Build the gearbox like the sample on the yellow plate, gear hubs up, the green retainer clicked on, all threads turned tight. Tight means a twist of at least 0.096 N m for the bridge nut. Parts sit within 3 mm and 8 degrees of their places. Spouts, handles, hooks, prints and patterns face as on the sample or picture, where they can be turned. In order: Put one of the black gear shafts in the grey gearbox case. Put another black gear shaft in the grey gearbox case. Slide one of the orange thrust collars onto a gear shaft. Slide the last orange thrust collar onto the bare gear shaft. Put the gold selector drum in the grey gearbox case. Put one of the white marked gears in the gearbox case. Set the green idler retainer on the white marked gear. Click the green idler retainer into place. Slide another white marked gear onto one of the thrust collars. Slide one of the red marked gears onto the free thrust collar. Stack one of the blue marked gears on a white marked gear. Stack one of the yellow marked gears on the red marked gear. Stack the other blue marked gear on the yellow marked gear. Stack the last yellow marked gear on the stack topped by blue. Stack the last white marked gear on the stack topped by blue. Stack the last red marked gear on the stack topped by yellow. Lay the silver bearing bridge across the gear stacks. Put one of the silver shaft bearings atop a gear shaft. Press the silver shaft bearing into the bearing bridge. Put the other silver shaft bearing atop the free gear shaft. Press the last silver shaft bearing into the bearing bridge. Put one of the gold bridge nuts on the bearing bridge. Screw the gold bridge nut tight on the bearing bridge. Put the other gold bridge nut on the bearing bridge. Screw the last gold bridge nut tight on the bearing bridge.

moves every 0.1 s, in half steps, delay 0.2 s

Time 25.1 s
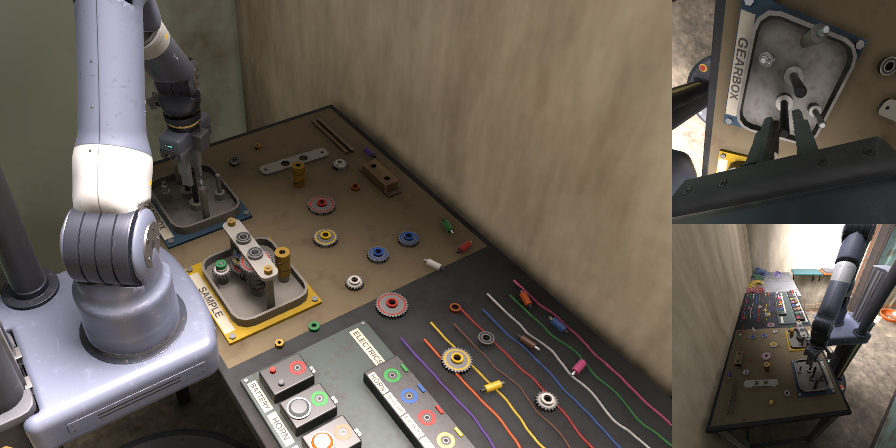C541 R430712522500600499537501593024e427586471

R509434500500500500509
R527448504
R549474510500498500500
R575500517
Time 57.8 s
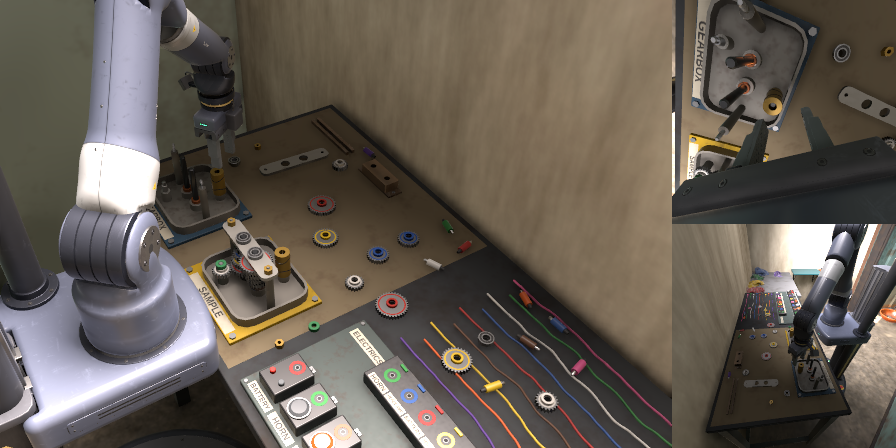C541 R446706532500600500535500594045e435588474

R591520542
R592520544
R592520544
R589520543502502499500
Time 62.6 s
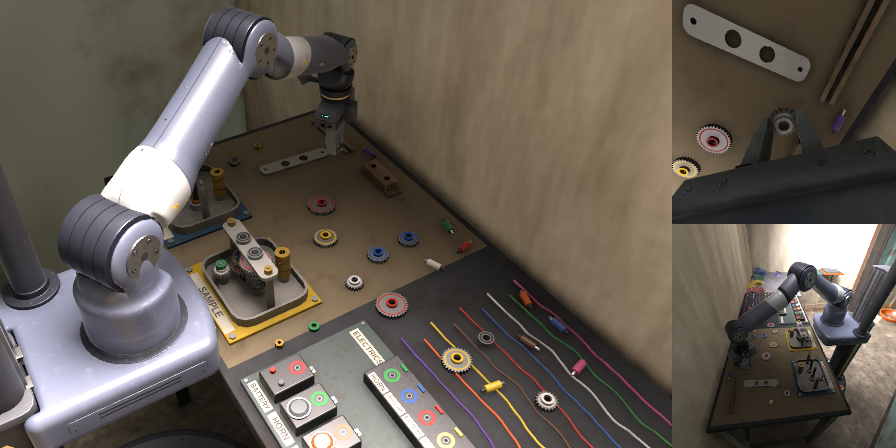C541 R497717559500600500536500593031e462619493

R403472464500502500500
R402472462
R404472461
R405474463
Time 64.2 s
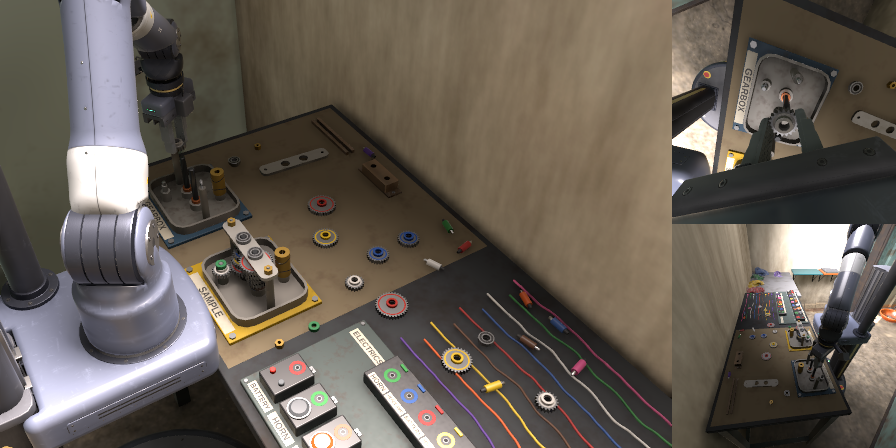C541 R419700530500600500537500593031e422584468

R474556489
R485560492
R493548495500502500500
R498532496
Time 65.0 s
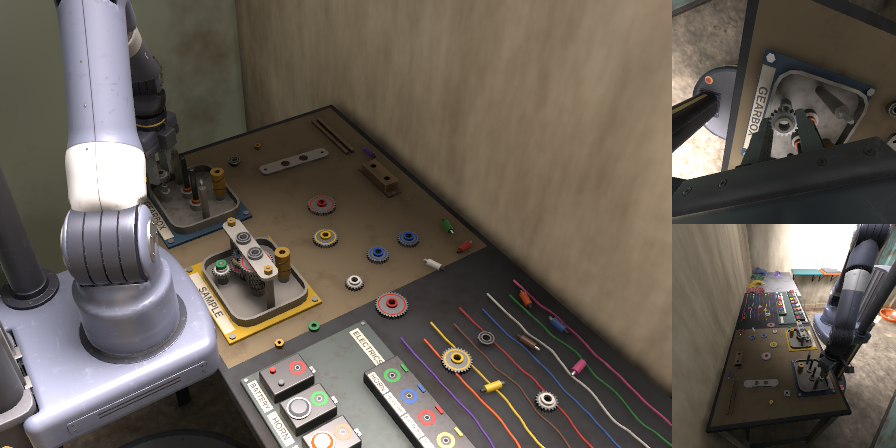C541 R412716527500600500538500593031e418590477

hold
R502498499
R503498501
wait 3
R502504499
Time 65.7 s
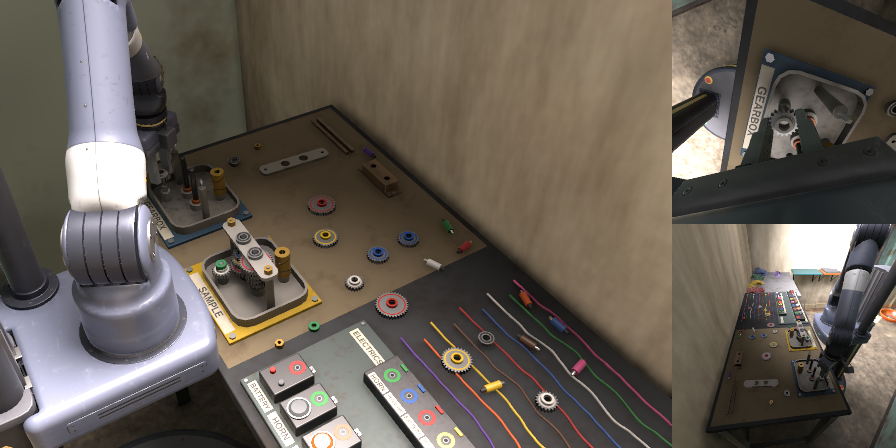C541 R412716527500600500538500593031e419590477

R504512498
R504516498
R501518497
R501524497
R501528497
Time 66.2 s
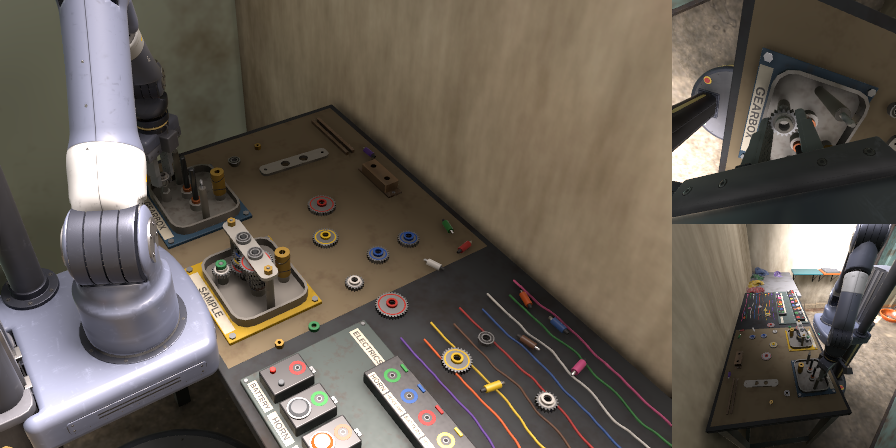C541 R413718527500600500538500593031e418591479

R501522497
R499516498
hold
hold
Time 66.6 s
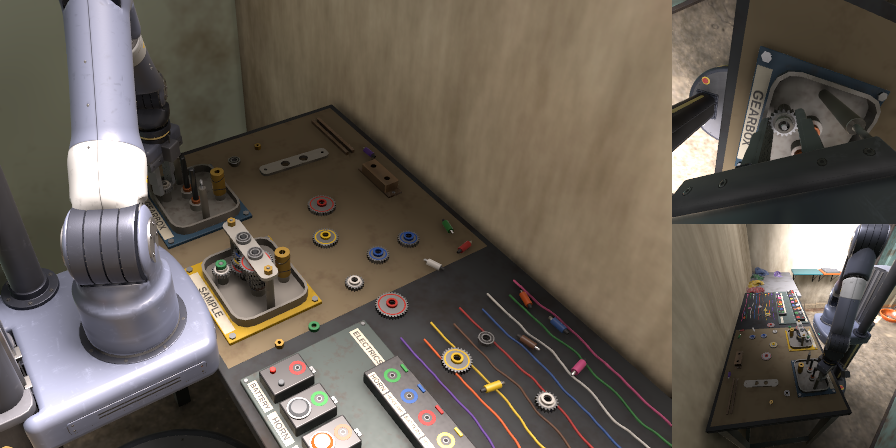C541 R413724527500600500538500593031e418594483

hold
hold
R502500499498500501510
R502500499498500501509
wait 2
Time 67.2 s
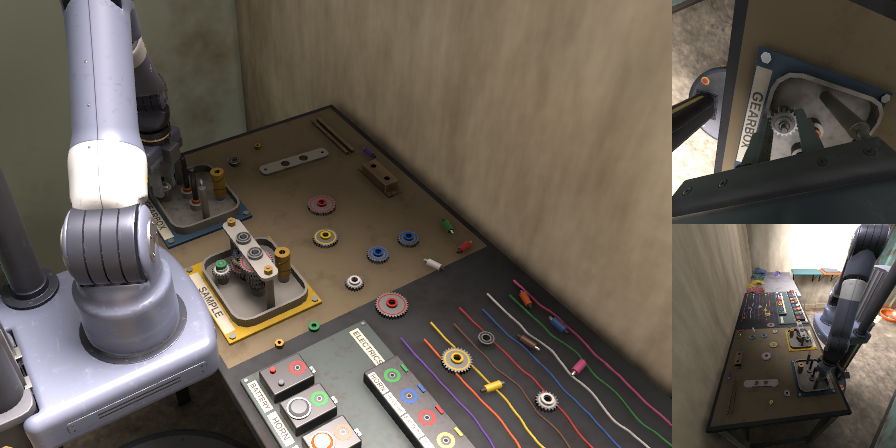C541 R413724527500600499538501593037e418595483

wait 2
R501486497
R501470497
R499444498
R501420497
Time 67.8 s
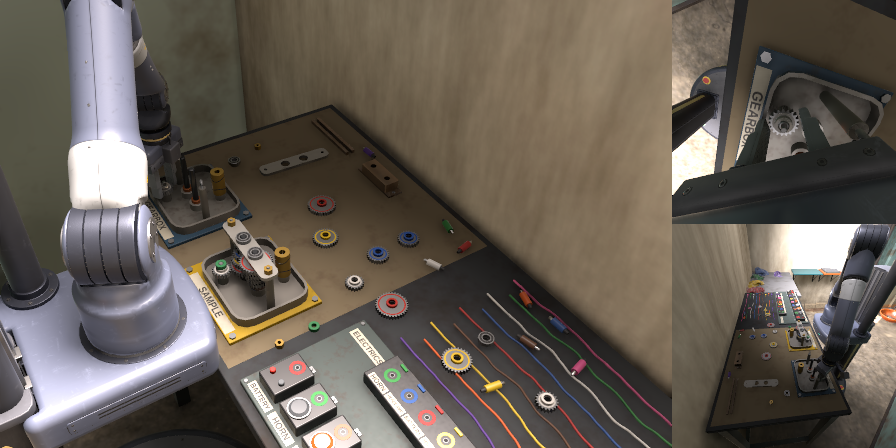C541 R413723527500600499538501593040e418593481

R504406495
R510410490500500500493
R522432477500502500500
R535456463500506500500
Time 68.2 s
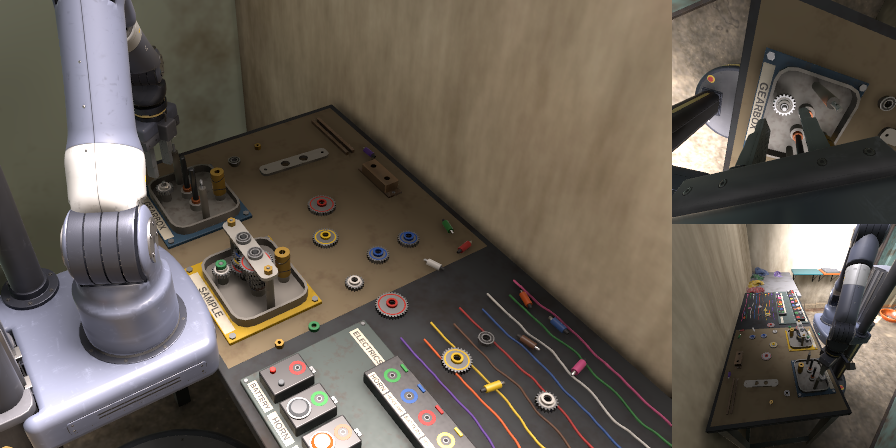C541 R413706527500600499538501593040e420584468

R545472453500508500500
R554482444500510500500
R562486435502510499500
R571488425502510499500
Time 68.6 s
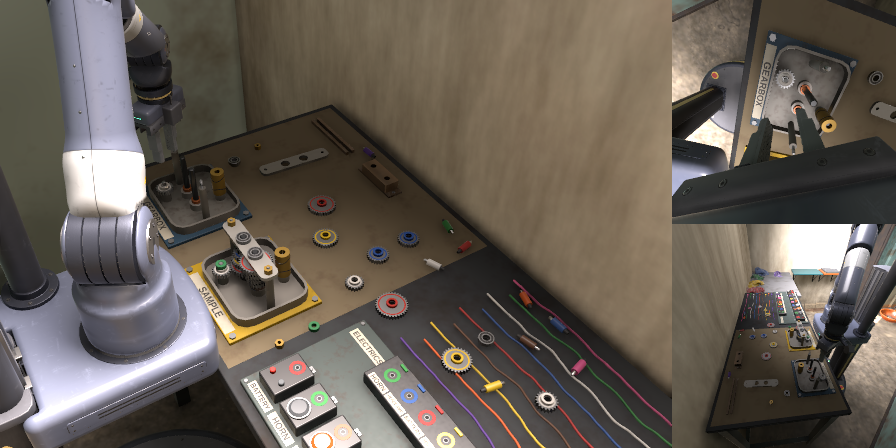C541 R420697520500600500541500591033e423580460

R575492421500514500500
R575496421500516500500
R575498421499516498500
R577500420499516498500
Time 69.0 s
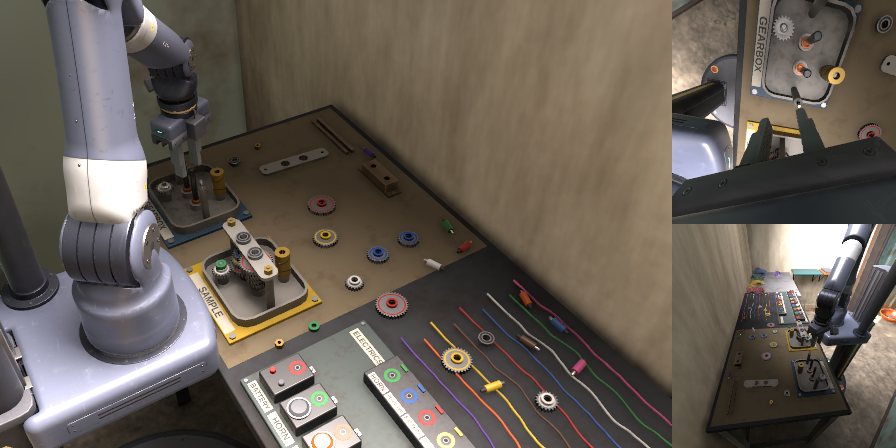C541 R437695503499600501551500586033e428574443

R577500420499514498500
R577500420499514498500
R577500420497514499500
R577500420497514499500
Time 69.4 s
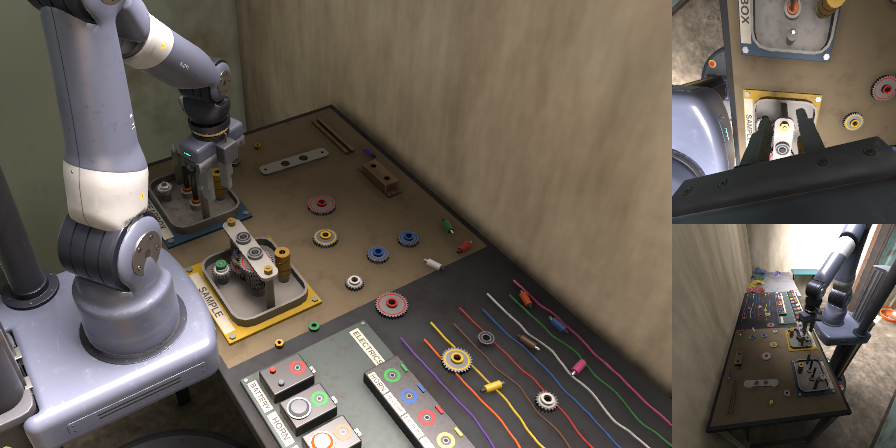C541 R453695486499600501560500580033e430573433

R578498422499514498500
R578500422499514498500
R577502420499514498500
R577504420499516498500
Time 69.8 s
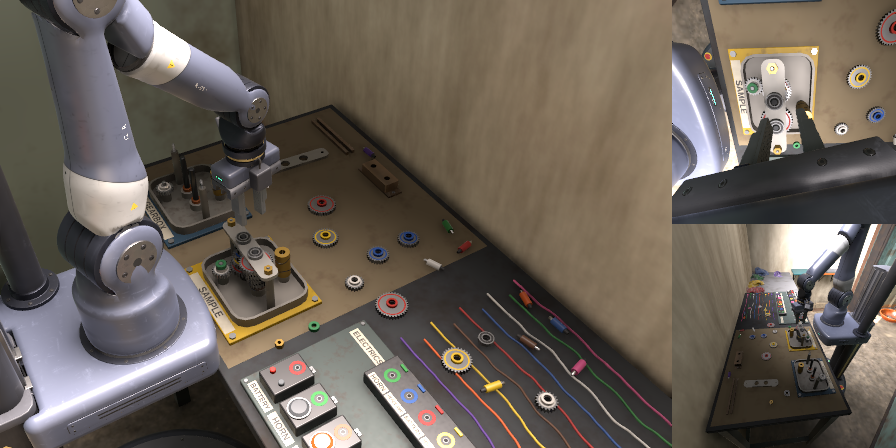C541 R469694469499600501569500573033e431572429

R576514423497514499500
R570526428497512499500
R556536443499508498500
R540544460499506498500
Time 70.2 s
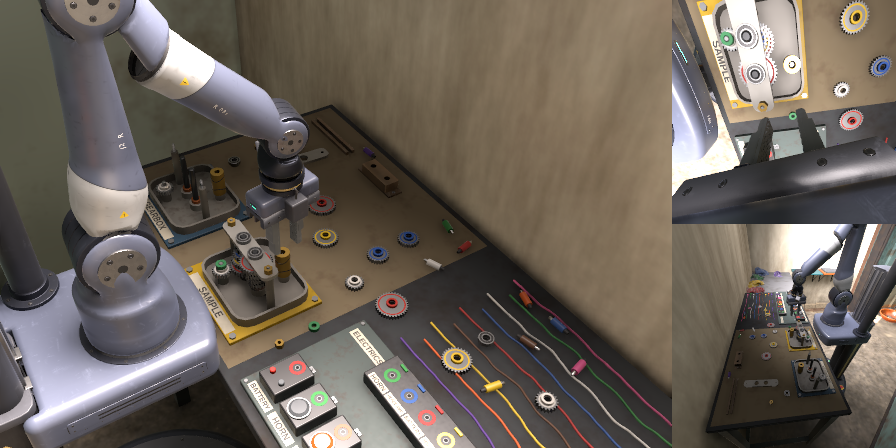C541 R485697452499600501576500565033e439573429

R527562474
R519582481497502499500
R510590490
R503584496
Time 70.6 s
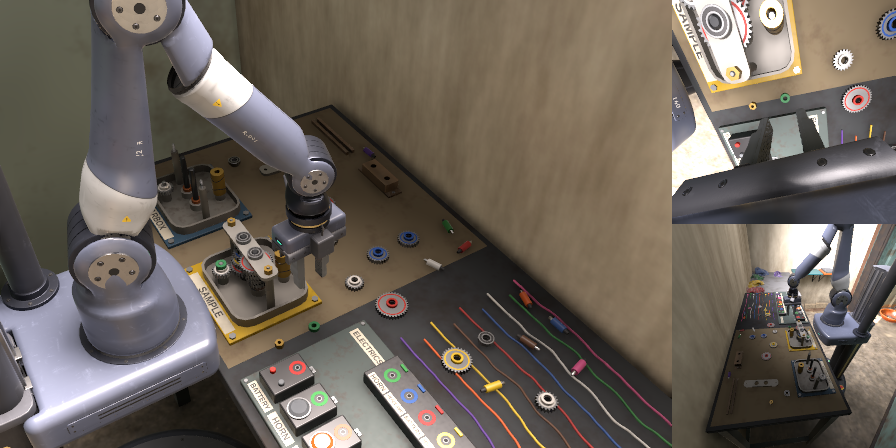C541 R493708444499600501578500562033e456578432

R499564498
R499538498
R500516500
hold
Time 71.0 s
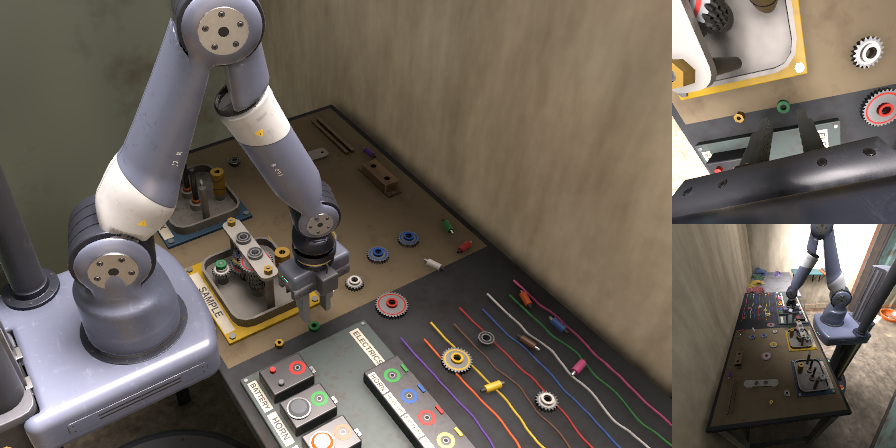C541 R494723444499600500579501562033e469585436

hold
hold
hold
hold
R497500499
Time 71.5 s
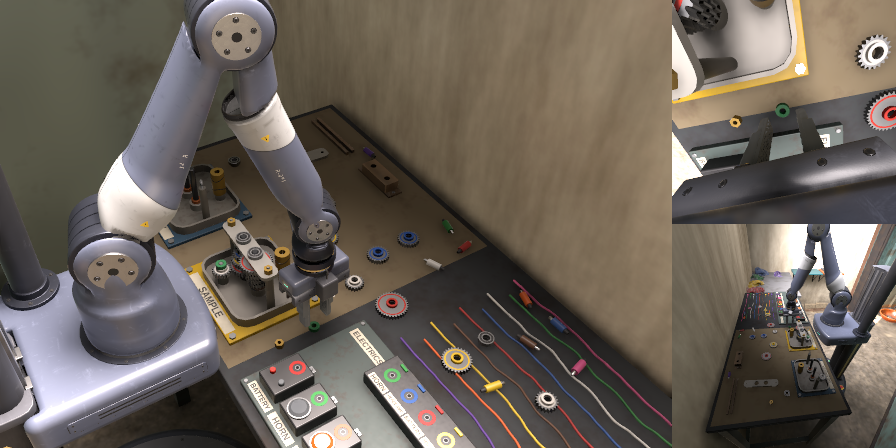C541 R494725444500600500579500562033e471586437

hold
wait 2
R497514499
R496528500
R498532501
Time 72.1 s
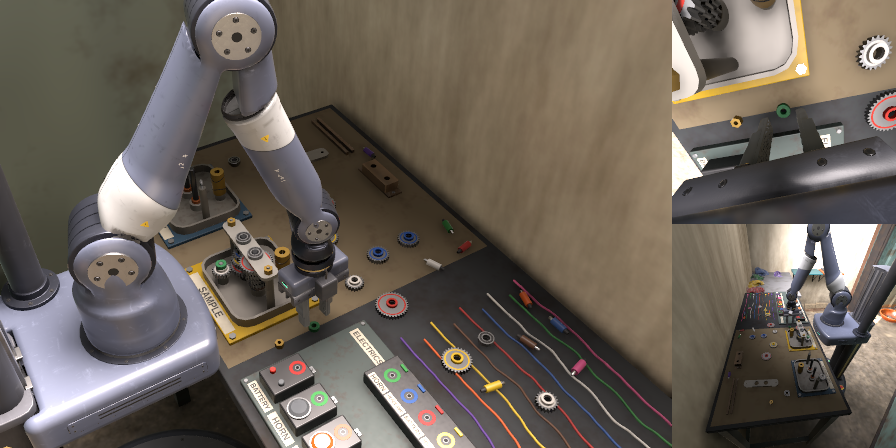C541 R493727444500600500579500562033e472587437

R500530500
R500518500
hold
hold
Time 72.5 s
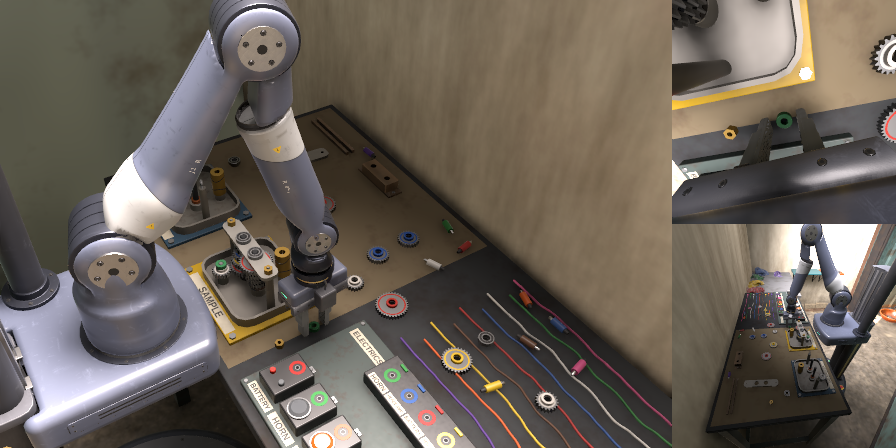C541 R493733444500600500579500562033e478591439

R499498498502500499467
hold
hold
hold
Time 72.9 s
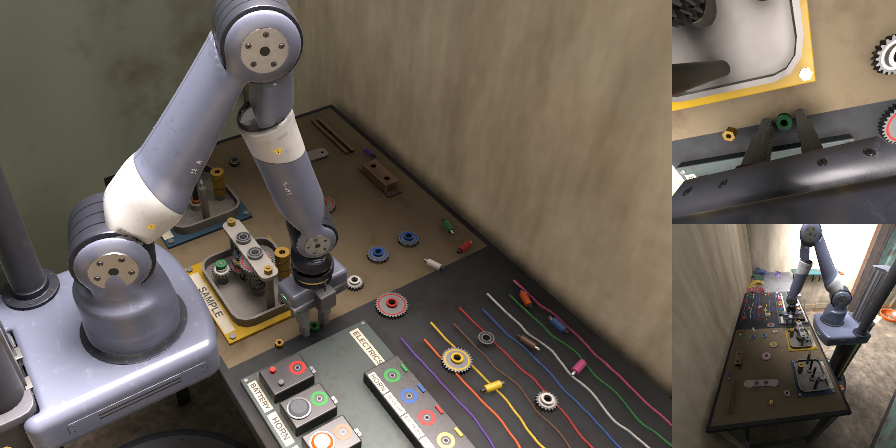C541 R493733444500600501579500562021e478591439

hold
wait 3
R499486498
R498468501
R495442503
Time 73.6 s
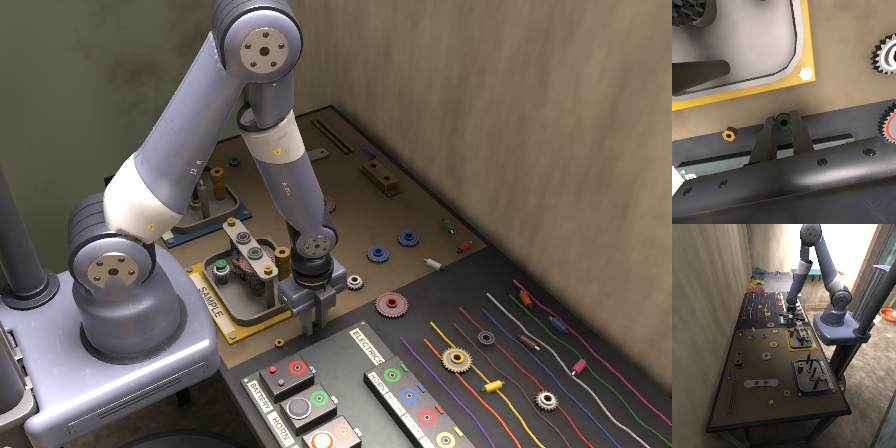C541 R493732444500600501579500562018e477590438

R494422506
R488422511
R482430517500496500500
R477434524498494501500
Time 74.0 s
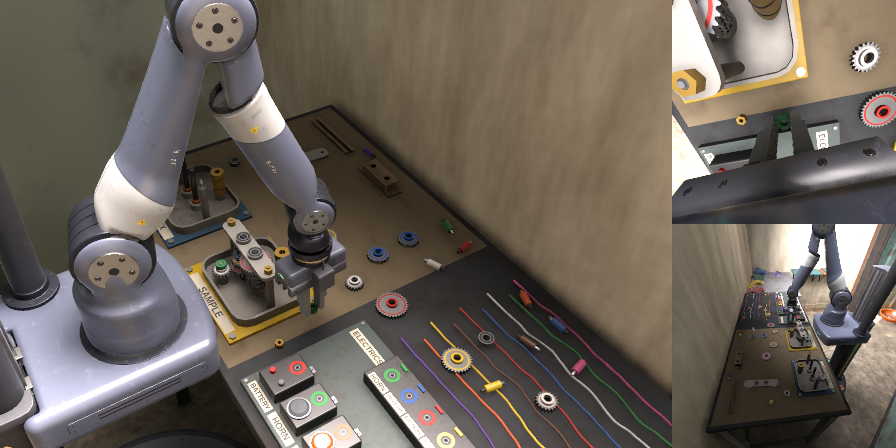C541 R492717445500600501579499562018e461580435

R472434529501494502500
R473446526501496502500
R475464525500496500500
R471482531500496500500
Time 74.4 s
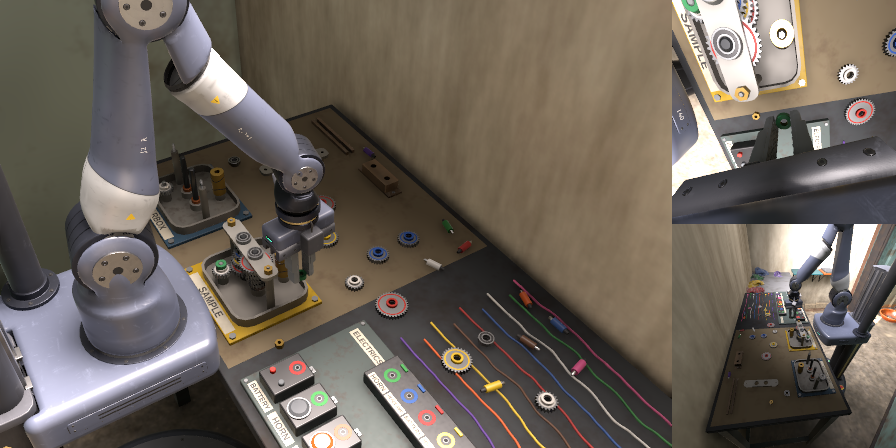C541 R486703451500600500576500565018e444574432

R461494541501496502500
R444498557501490502500
R431500571501486502500
R425500579503484501500
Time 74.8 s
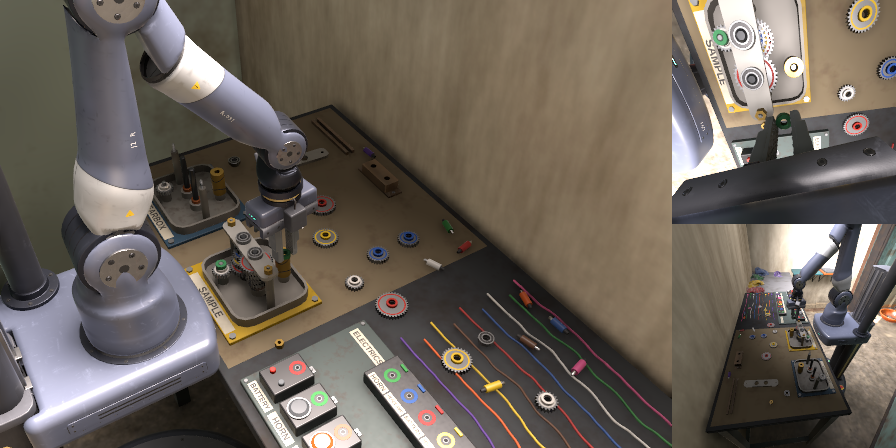C541 R477701460500600500573500568018e438573432

R423500580503484501500
R421500581501484502500
R421500581501486502500
R421500581501486502500
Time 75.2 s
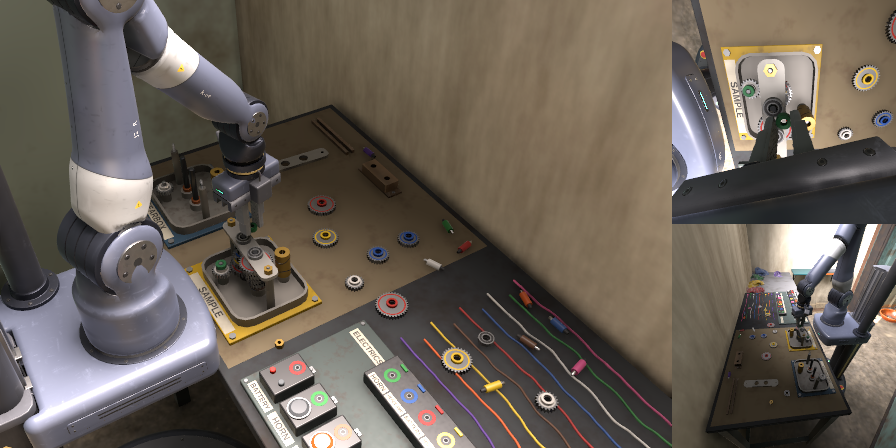C541 R461701477500600500564500577018e434574437

R423500580501484502500
R429502575501486502500
R437502568503490501500
R445500559503490501500
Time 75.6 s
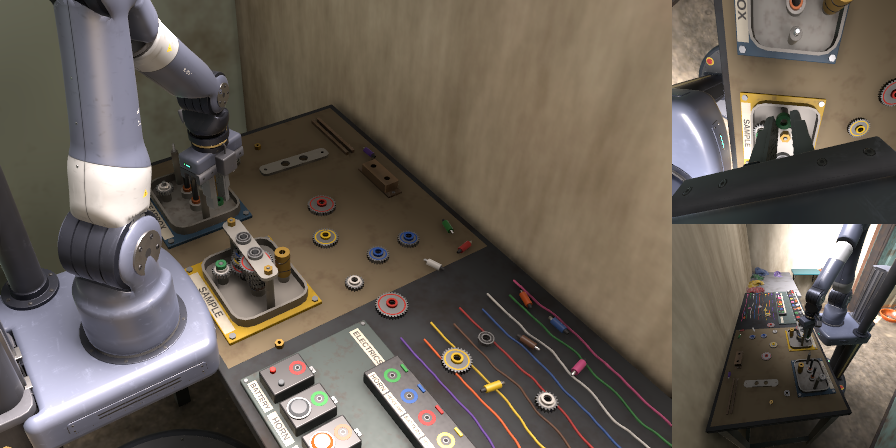C541 R444701494501600499556500583018e431575446

R449500553501490502500
R444502557501490502500
R440504562501488502500
R444506557501490502500
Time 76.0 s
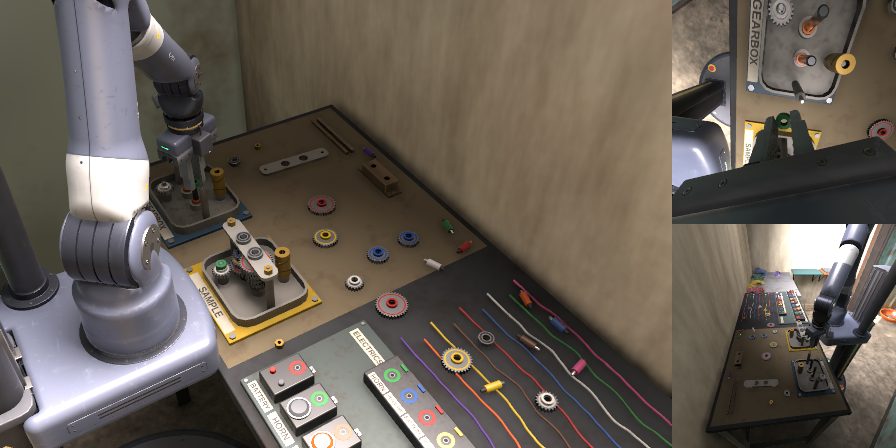C541 R432702507500600500549500587018e427577454

R453510548501492502500
R455524547500492500500
R453536548500490500500
R457542543501490502500
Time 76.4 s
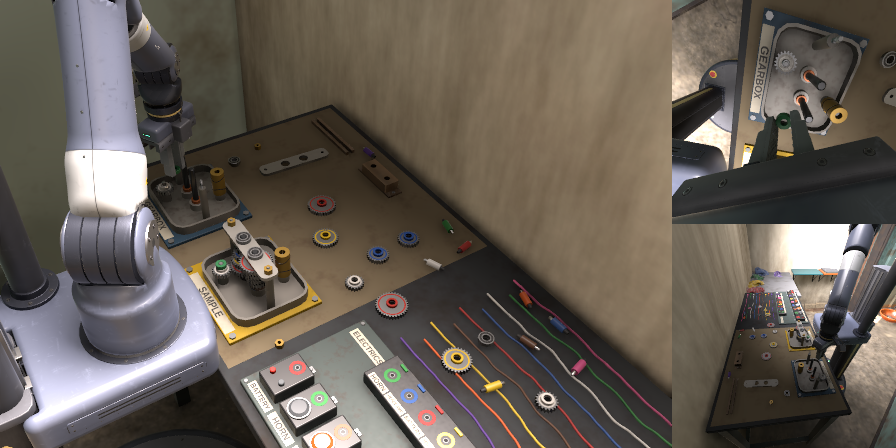C541 R422704518500600500544500590018e424580461

R468542533501492502500
R481536519
R490528510
R495514503
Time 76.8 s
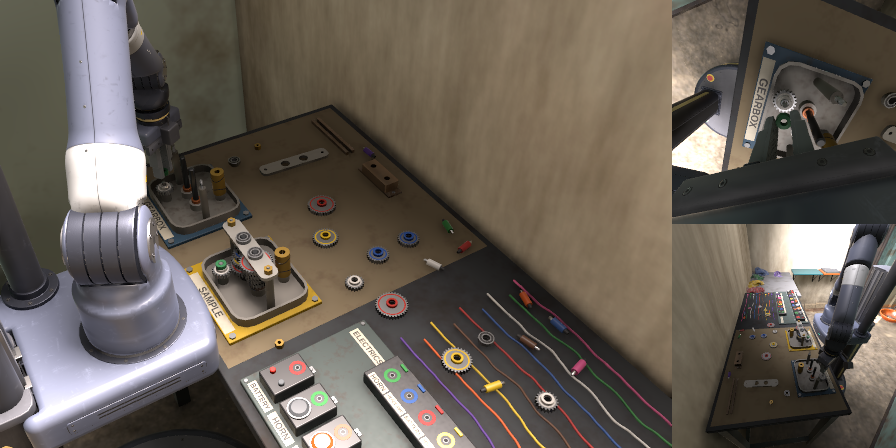C541 R413714527500600499538501593018e419589475

hold
R502498499
hold
hold
hold
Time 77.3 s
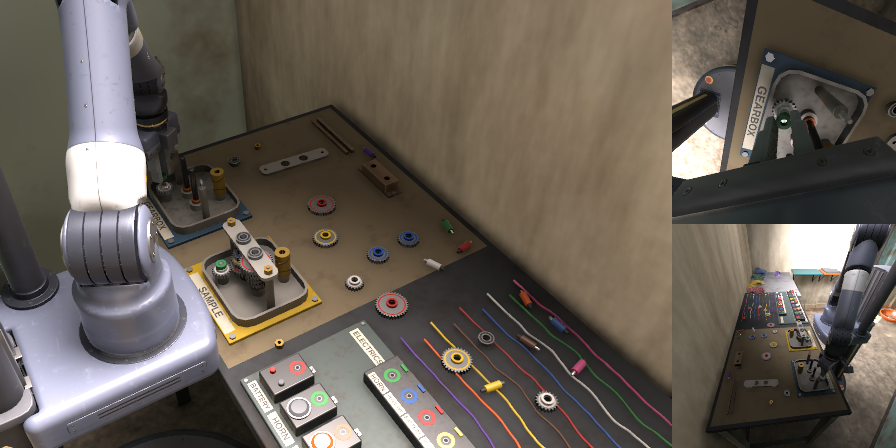C541 R413716527500600500538500593018e419590477

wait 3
R503504496
R503510496
R501516497
R499518498
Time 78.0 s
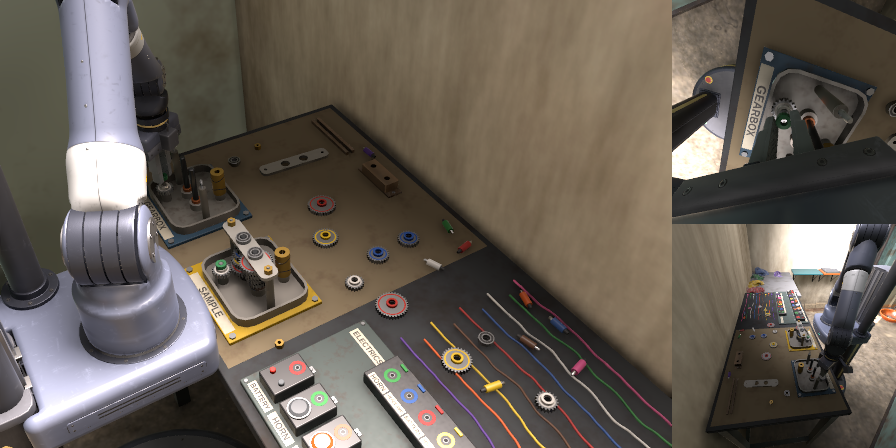C541 R413717527500600500538500593018e419590477

R501514497
R501510497
hold
hold
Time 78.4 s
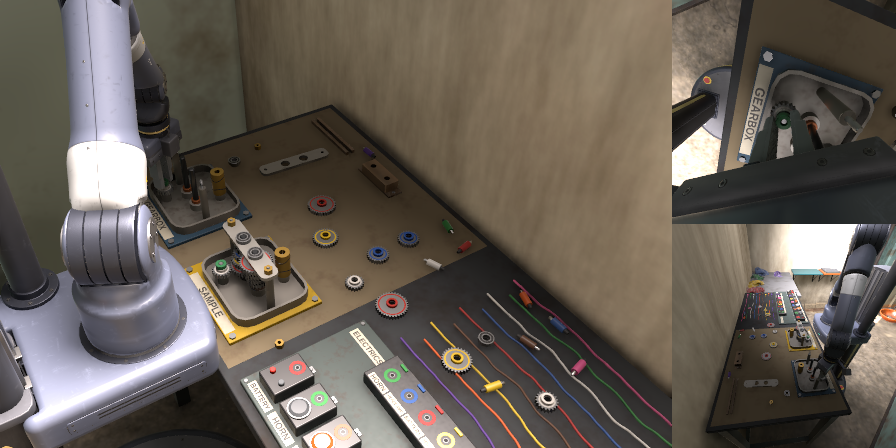C541 R413720527500600500538500593018e419592480

R501502497
hold
R501502497500500500510
R501502497500500500509
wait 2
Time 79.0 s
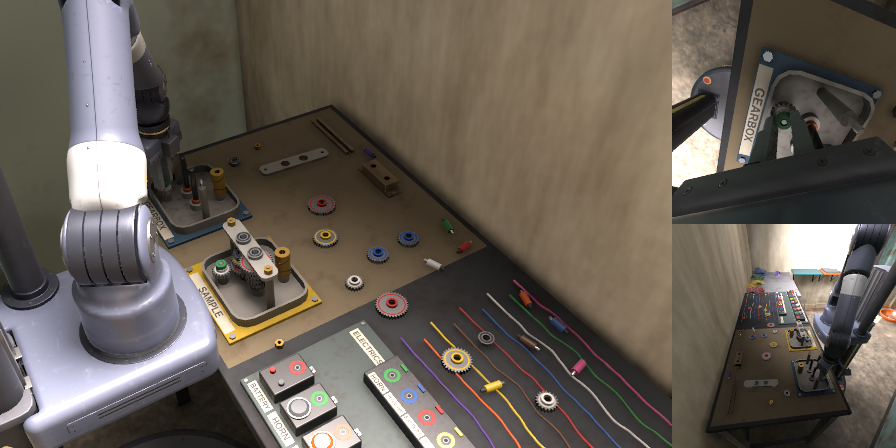C541 R413720527500600500538500593027e419592480

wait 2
R500492500
R500486500
R502484499
R502486499
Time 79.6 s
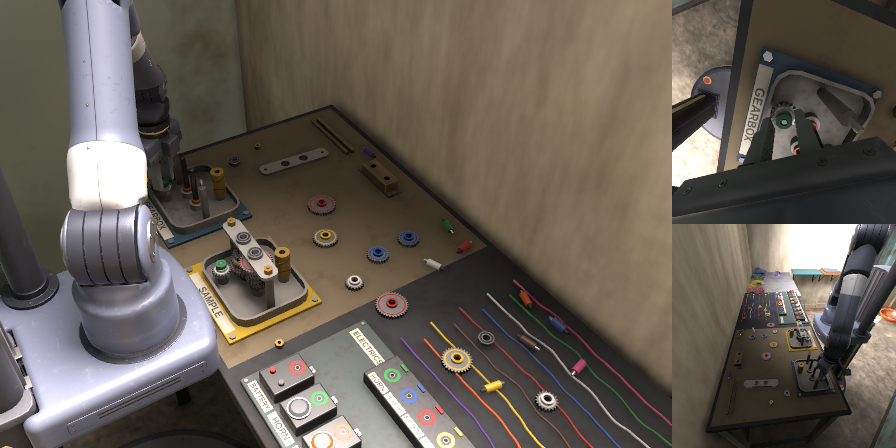C541 R413719527500600500538500593027e419592479

hold
hold
R501498497500500500483
hold
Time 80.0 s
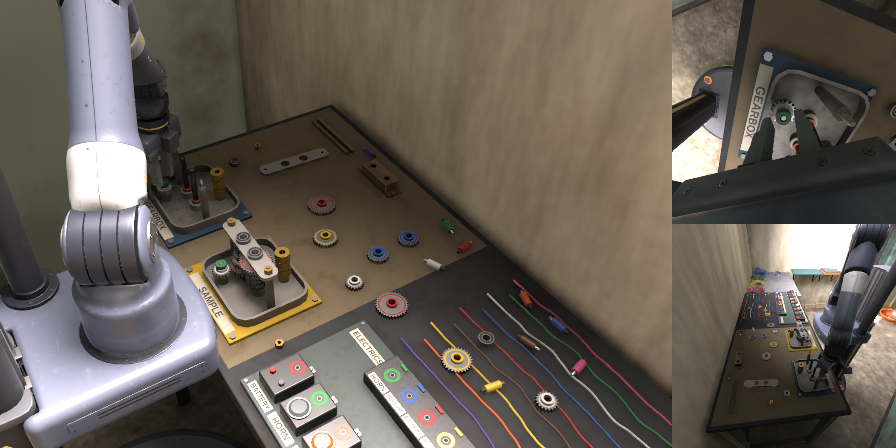C541 R413718527500600500538500593027e419591478

hold
hold
R499500498
R499506498
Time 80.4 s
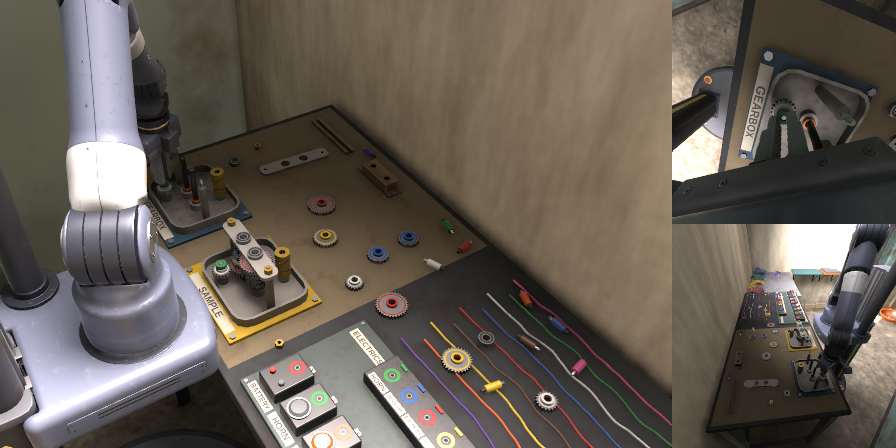C541 R413717527500600500538500593010e419591478

R502512499
R502516499
R501520497
R501526497
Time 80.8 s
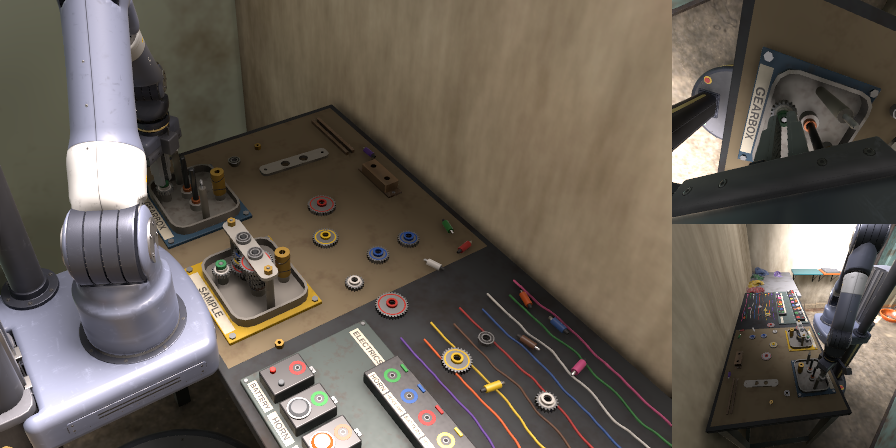C541 R413719527500600500538500593010e419591479

R501530497
R501532497
hold
hold
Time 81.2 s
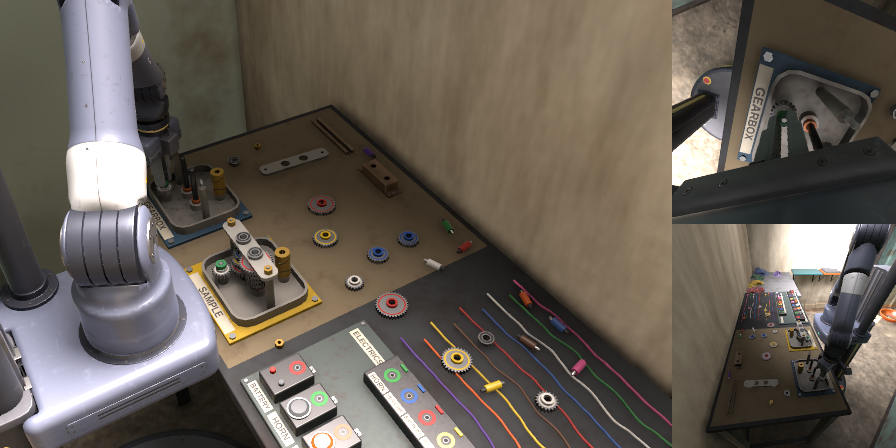C541 R413719527500600500538500593010e419591479

R501520497
R501502497
R501468497
R501430497500500500534
R508408493
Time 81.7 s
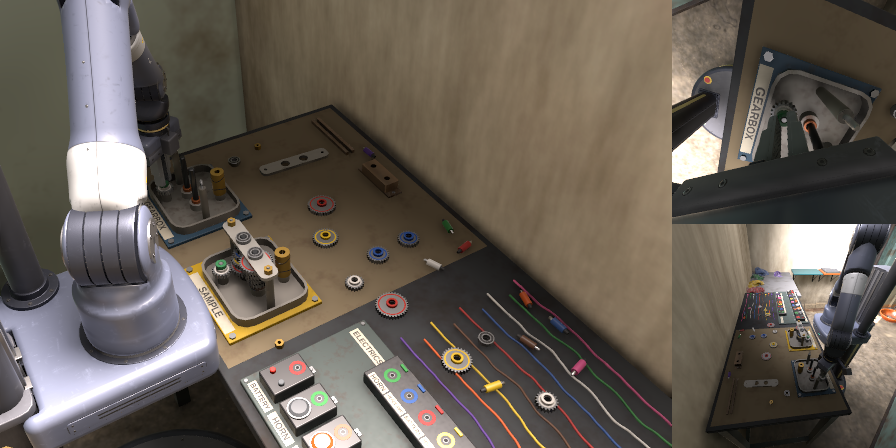C541 R413718527500600499538501593010e419591479

R517412489
R531434481
R543462475
R559478466
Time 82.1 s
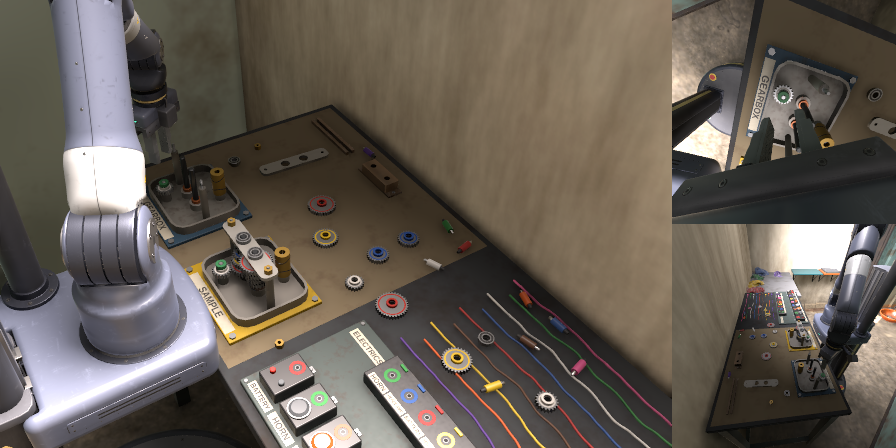C541 R416699525500600500538500593038e421582465

R572484457
R584488450502502499500
R591490446
R595494444
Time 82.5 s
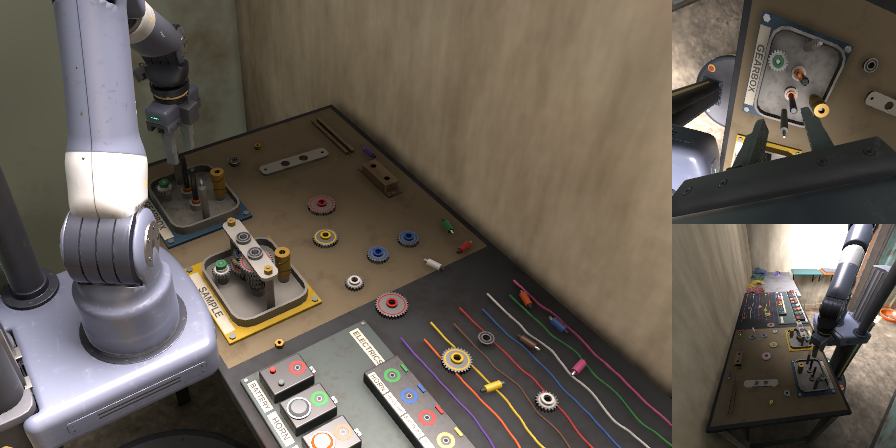C541 R431695517500600500538500592044e427578456

R597496443
R595498444
R597502443
R597506443
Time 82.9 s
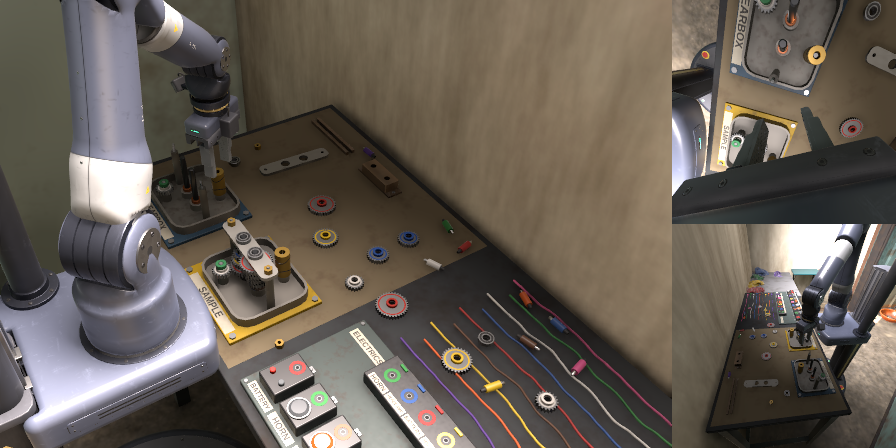C541 R452694505499600501538500592044e433576448

R595510444499502498500
R593518445
R593526445
R591534446
